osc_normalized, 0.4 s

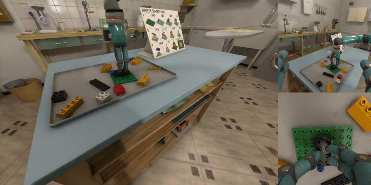R 477 -278 827, -1 1 -100, -93 36 1, 7, tips 0 -13 145, 12 12 146, -12 12 146. L 375 176 1136, 46 -89 -7, -89 -46 4, 126, tips 0 75 145, 12 -74 147, -12 -74 147. Base. Head -46 38. Camera 162 -61 983, 55 -57 -61, -72 -70 0

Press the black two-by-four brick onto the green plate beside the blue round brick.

[0.000, 0.000, 0.018, 0.000, 0.000, 0.000, 1.00, 0.000, 0.000, 0.000, 0.000, 0.000, 0.000, 0.000, 0.000, 0.000, 0.000, 0.000, 0.000, 0.000, 0.000, 0.000, -1.00, 0.000, 0.000, 0.000, 0.000, 0.000, 0.000, 0.000, 0.000, 0.000, 0.000, 0.000, 0.000, 0.000, 0.000]
